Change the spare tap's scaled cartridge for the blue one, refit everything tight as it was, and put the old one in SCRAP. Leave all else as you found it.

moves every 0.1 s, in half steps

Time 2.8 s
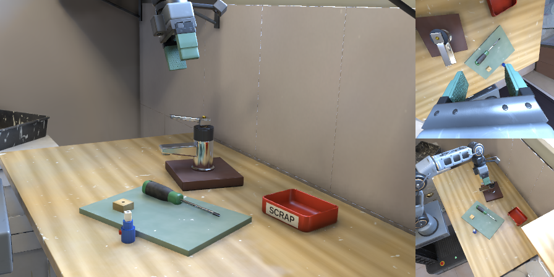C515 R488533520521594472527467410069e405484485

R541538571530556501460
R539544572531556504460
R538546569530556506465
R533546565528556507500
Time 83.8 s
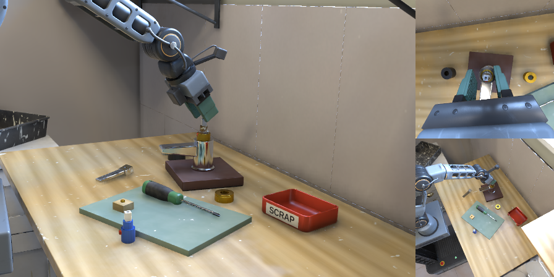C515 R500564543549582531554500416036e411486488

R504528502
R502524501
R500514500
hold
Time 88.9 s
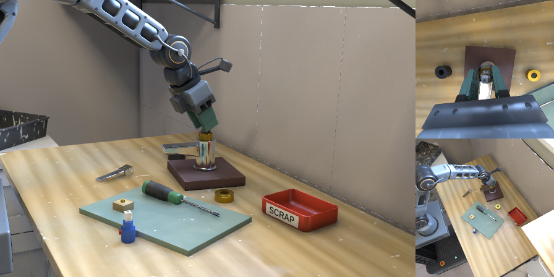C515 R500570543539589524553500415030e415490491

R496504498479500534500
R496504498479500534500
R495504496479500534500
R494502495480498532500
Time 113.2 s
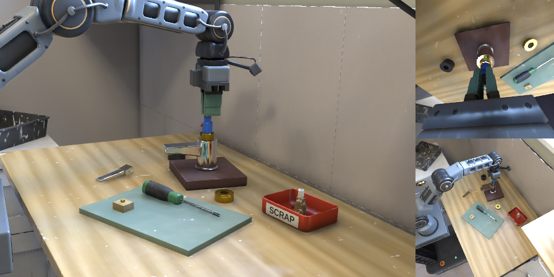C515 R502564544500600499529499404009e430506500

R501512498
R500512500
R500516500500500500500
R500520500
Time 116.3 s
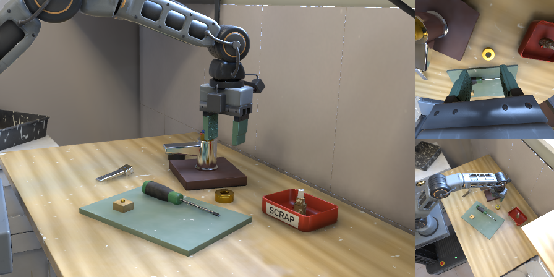C515 R509572508500600501587500450056e431499484

R505594476498444499500
R501590494498454499500
R500570500500466500500
R500546500500478500500
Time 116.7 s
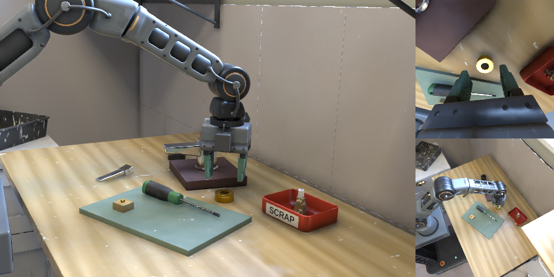C515 R510590506500600500598500480056e435504485

R500522500500490500500
hold
hold
hold
R500518500
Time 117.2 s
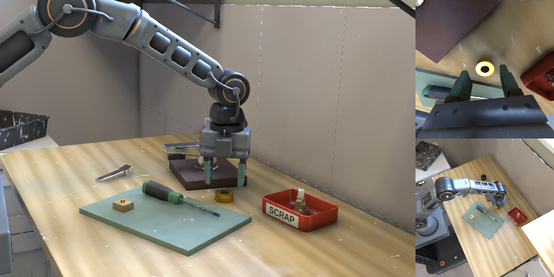C515 R510592506500600500598500482056e436505485

R499534497
R499540497
R500532500
R500518500
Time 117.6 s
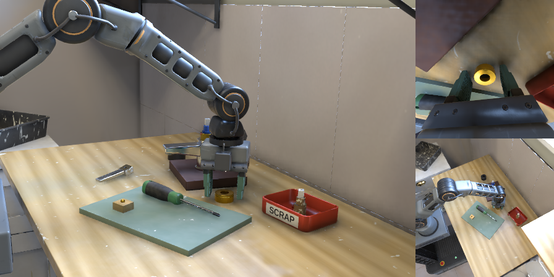C515 R510599506500600500598500482056e438508485

R500506500
hold
R500500500500500500476
hold
hold
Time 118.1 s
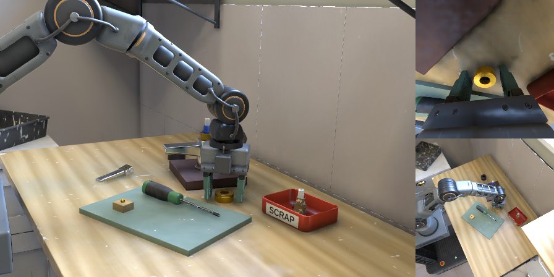C515 R510600506500600500598500482056e439508486

R500500500
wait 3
R500500500500500500492
hold
hold
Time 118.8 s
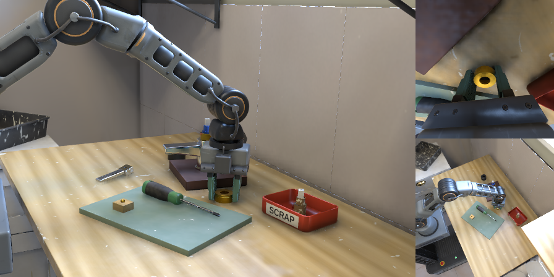C515 R510600506500600500598500482039e439508486

R500480500500498500500
R500456500500492500500
R500434500500468500500
R500422500500442500500
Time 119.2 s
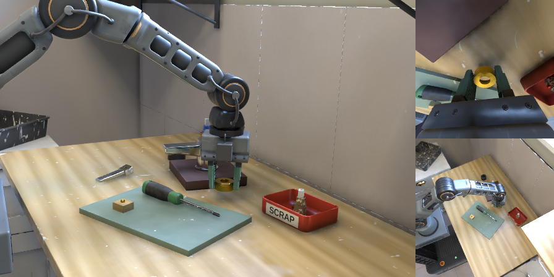C515 R510591506500600500600500494039e436505485

R499408502500426500500
R499400506500414500500
R496410518500410500500
R491428531500410500500
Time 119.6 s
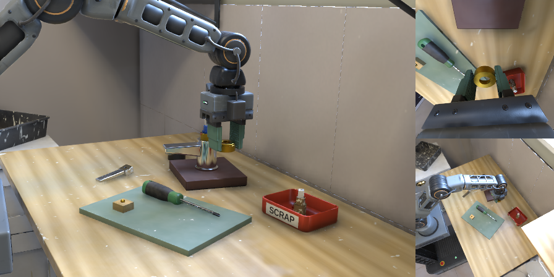C515 R509571508500600500585500553039e431499484

R486448551500410500500
R483464567500410500500
R481482582500410500500
R478494592500410500500
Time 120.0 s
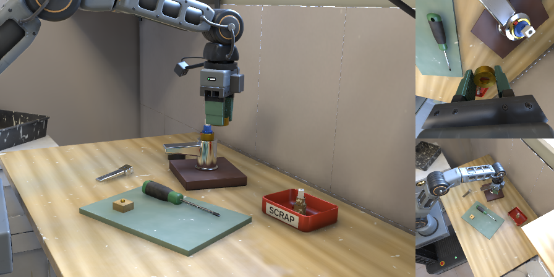C515 R506562522500600500531500595039e429499489

R477500593500416500500
R478502587500424500500
R484502566500442500500
R490500540500464500500
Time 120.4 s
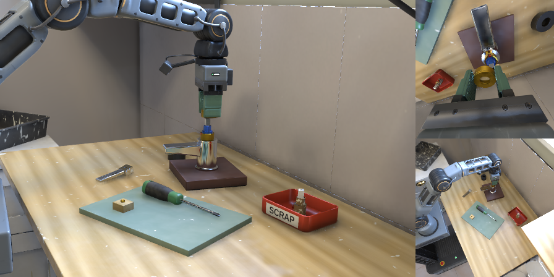C515 R501562541500600499474501597039e429503498

R496500518502482501500
hold
R500500500
hold
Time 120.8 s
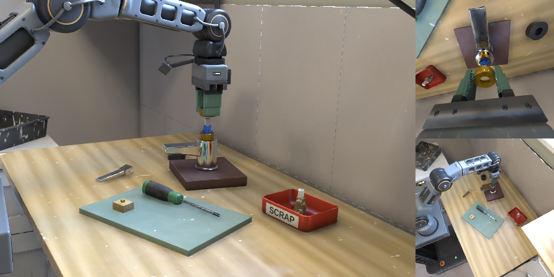C515 R501562543500600500467500594039e429504499

hold
hold
R500510500
R500522500
R500530500
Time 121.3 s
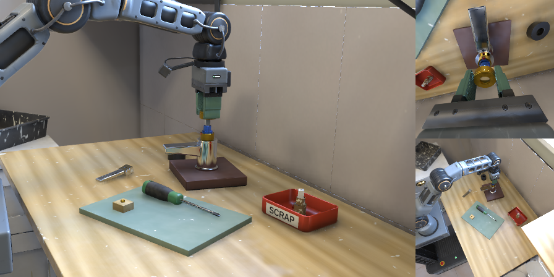C515 R501564543500600500467500594039e429504499

R501530498
R501526498
R500522500
R500518500
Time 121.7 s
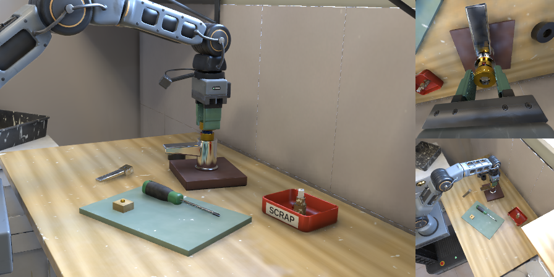C515 R501571543500600500467500594039e430505499

R500514500
R502510501
hold
R501510503
R499512502
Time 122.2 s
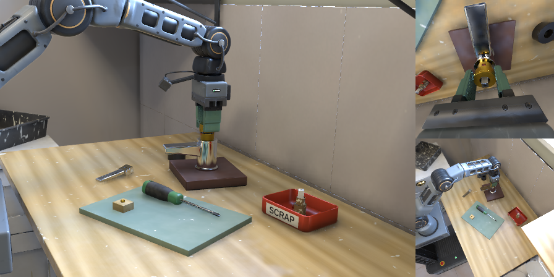C515 R501572543500600500467500594039e430505500

R497512501
R496512498
R499512497
R502514496
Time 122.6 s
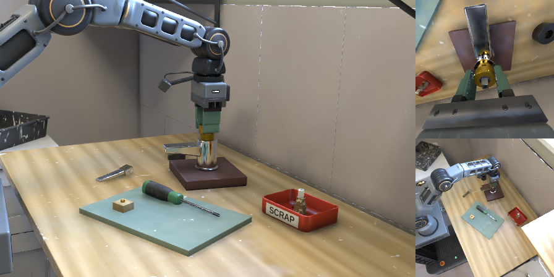C515 R500573543500600500467500594039e430505499

R503510499
R500508500
hold
R500504500
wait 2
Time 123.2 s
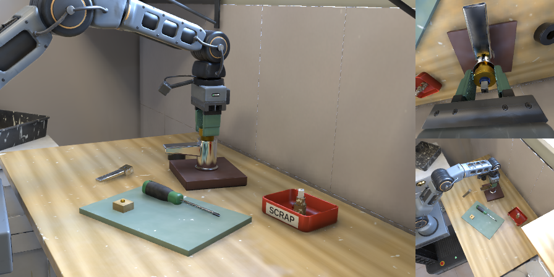C515 R500574543500600500467500594039e430506500

R500504500500546500500
R500504500500592500500
R500504500500608500500
R500504500500610500500
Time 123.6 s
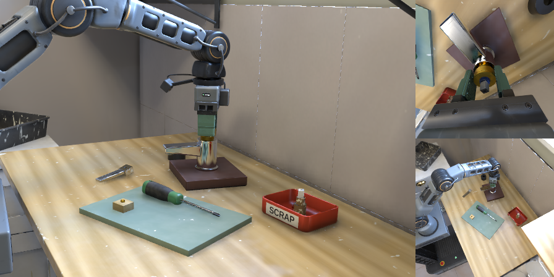C515 R500574543500600500510500599039e430506500

R500504500500610500500
R501504498500610500500
R501504498500610500500
R501504498500610500500
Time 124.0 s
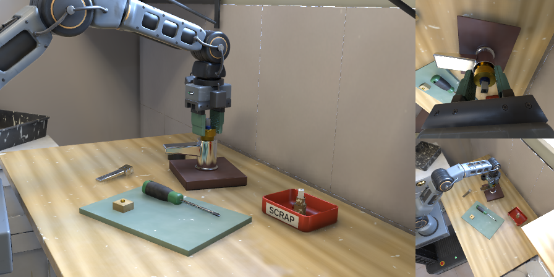C515 R500574543500600500586500551039e430506500

R501504498500612500500
R501504498500612500500
R501504498500610500500
R501504498500610500500
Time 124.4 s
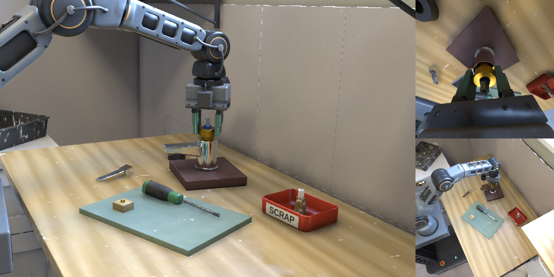C515 R501574543500600500595500470039e430506500

R500504500500610500500
R500504500500610500500
R498504499500610500500
R498504499500610500500
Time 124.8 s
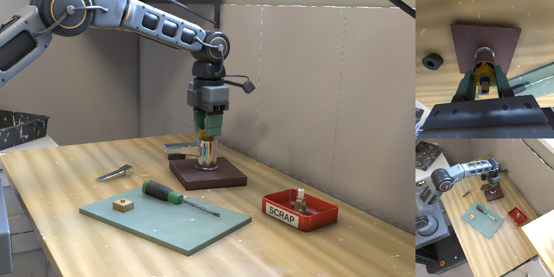C515 R501574543500600500542500409039e430505500

R498504499500610500500
R498504499500610500500
R500504500500612500500
R500504500500610500500
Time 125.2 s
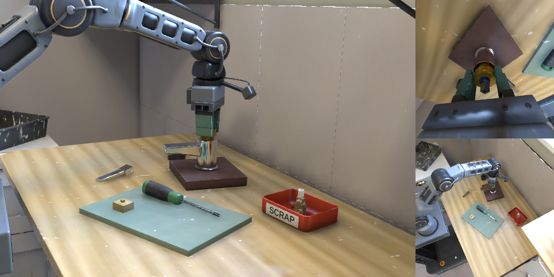C515 R501574543500600500470500404039e430506500

R500504500500610500500
R500504500502610501500
R500504500502610501500
R500504500500610500500
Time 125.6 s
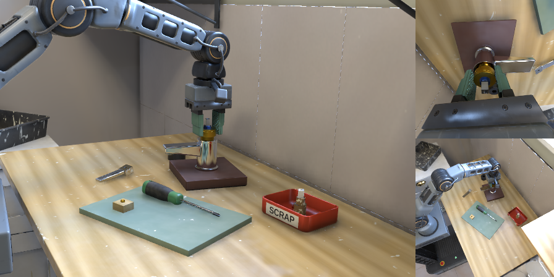C515 R501574543500600500406500467039e430506500

R500504500500612500500
R500504500502610501500
R500504500500610500500
R500504500500602500510
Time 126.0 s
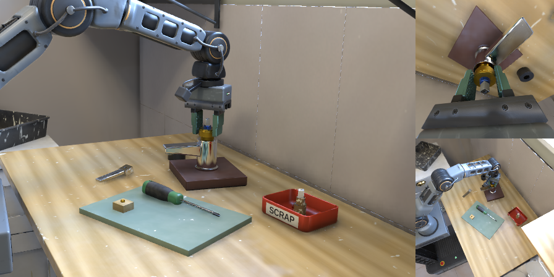C515 R500574543500600500412500548039e430506500

R500504500500564500500
R500504500500524500500
hold
hold
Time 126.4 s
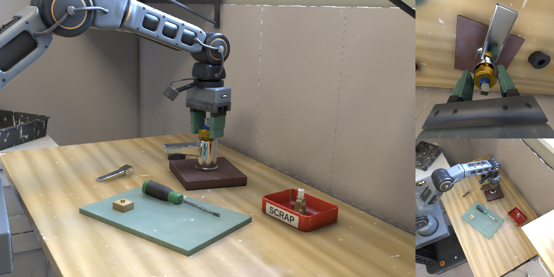C515 R500575543500600500430500571049e430506500

hold
hold
hold
R500500500500454500500
R500500500500408500500
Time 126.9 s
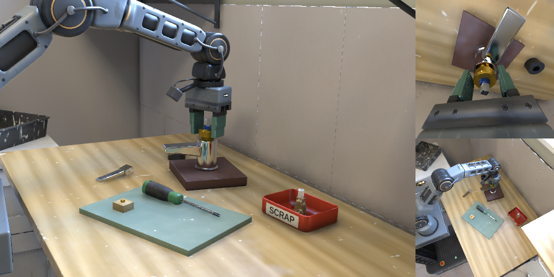C515 R500575543500600500420500560049e430506500

R500500500500392500500
R500500500500390500500
R500500500500392500500
R500500500500392500500
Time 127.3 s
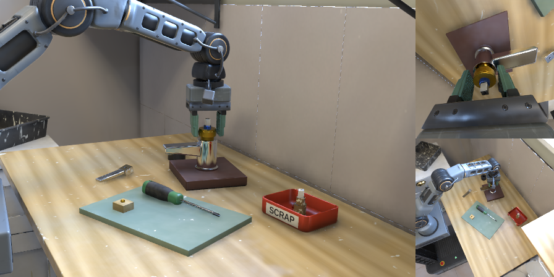C515 R500575543500600500402500482049e430506500

R500500500500390500500
R500500500500392500500
R500500500500392500500
R500500500500392500500
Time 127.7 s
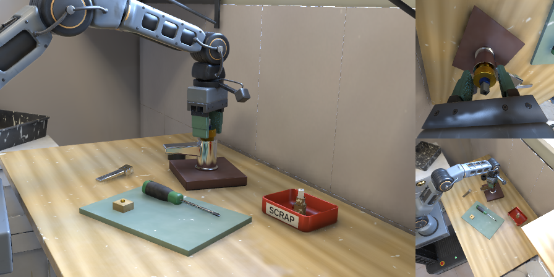C515 R500575543500600500456500410049e430505500

R500500500500392500500
R500500500500390500500
R500500500500390500500
R501500498500392500500
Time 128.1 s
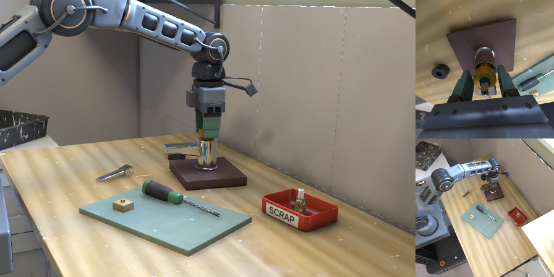C515 R500575543500600500538500407049e430505500

R501500498500392500500
R500500500498392499500
R499500502498392499500
R499500502500392500500
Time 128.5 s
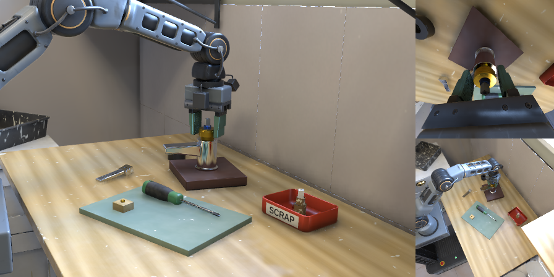C515 R500575543500600500594500465049e430506500

R500500500500392500500
R501500498500390500500
R500500500500390500500
R500500500500392500500
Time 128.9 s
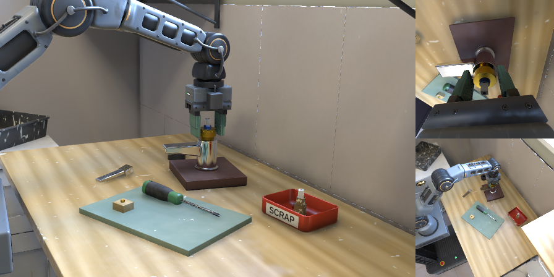C515 R501575543500600500589500547049e430506500

R500498500500392500500
R500498500500392500500
R500500500500392500500
R500500500500390500500
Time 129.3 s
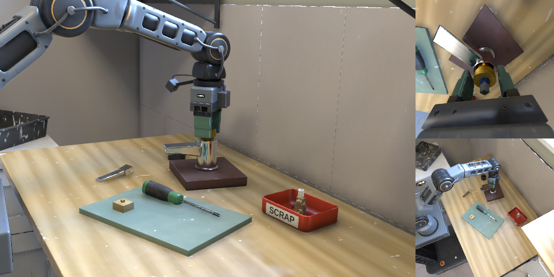C515 R500575543500600500525500597049e430506500

R500500500500390500500
R500500500501400498500
R500500500501438498500
R500500500500478500500
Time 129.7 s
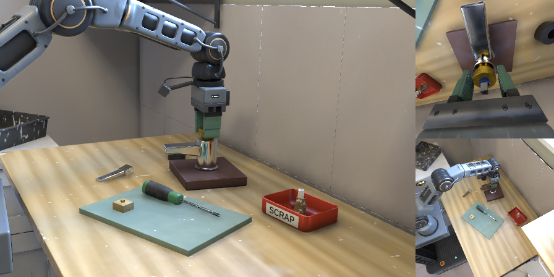C515 R500575543500600500468500595049e430505500

hold
R500500500500502500484
hold
R500500500500500500500
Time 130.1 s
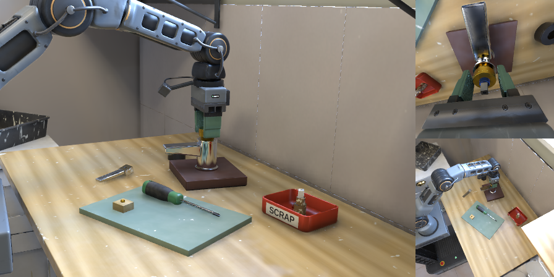C515 R500575543500600500467500594045e430506500

hold
hold
R500500500
R500500500500508500500
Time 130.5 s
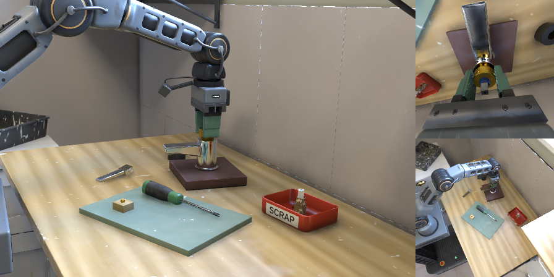C515 R501575543500600500468500595039e430506500

R500500500500546500491
R500500500500588500500
R500500500500606500500
R500500500500608500500
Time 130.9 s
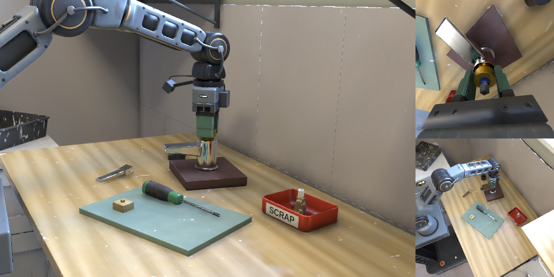C515 R501575543500600500532500595039e430506500

R500500500500608500500
R500500500500610500500
R500500500500608500500
R500500500500608500500
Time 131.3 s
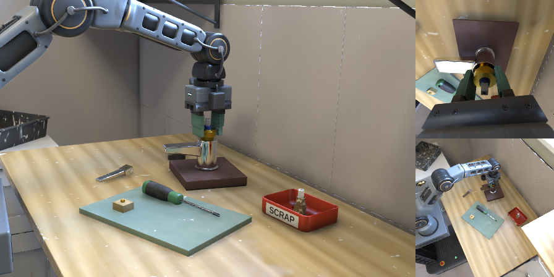C515 R501575543500600500591500541039e430506500

R500500500500610500500
R500500500500610500500
R500500500500608500500
R500500500500608500500
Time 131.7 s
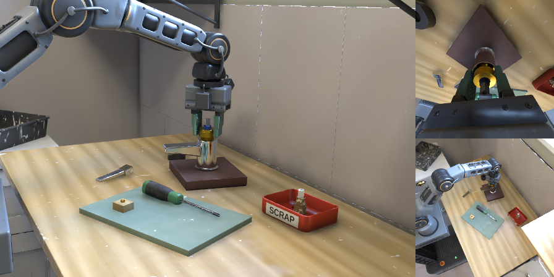C515 R501575543500600500591500460039e430506500

R500500500500608500500
R500500500500610500500
R500500500500610500500
R500500500500608500500
